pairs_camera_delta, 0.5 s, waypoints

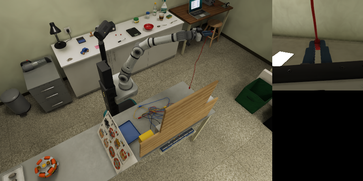R 553 -432 1249, 98 -14 11, -18 -77 61, 11. Base. Camera 1481, -1 -62 -78

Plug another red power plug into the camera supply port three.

position x=-15 y=+49 z=+56 rotation rx=-2.0 ry=-9.8 rz=+9.0 grip=-11 | base forward=+0 left=+0 turn_left=+0.0
